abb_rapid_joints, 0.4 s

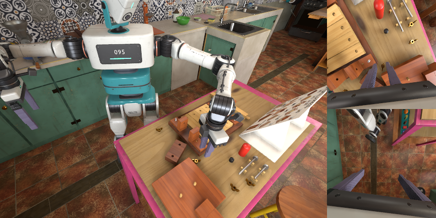R joints 103 85 -89 121 -82 101 -77, 341 -390 175, 0 0 -100, 92 40 0, 128. L joints 83 52 -81 80 86 -93 -53, 530 356 96, 0 0 -100, 98 18 0, 34. Torso joints 388. Base. Camera 882 137 678, -73 8 -68, 9 100 1
T_ROB_R: MoveAbsJ [102.6,85.4,-88.8,121.3,-82.0,101.3,-76.8], vmax, fine, tool0;
T_ROB_R: g_MoveTo 128.0;
T_ROB_L: MoveAbsJ [83.2,52.3,-80.9,79.5,85.6,-92.9,-52.9], vmax, fine, tool0;
T_ROB_L: g_MoveTo 33.7;
Set_torso [387.9];
Set_base [0.0,0.0,0.0];

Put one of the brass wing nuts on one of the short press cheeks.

T_ROB_R: MoveAbsJ [103.0,85.3,-88.5,121.1,-81.6,101.9,-76.8], vmax, fine, tool0;
T_ROB_L: MoveAbsJ [82.2,48.2,-83.2,77.9,85.0,-90.1,-42.4], vmax, fine, tool0;
Set_torso [384.0];
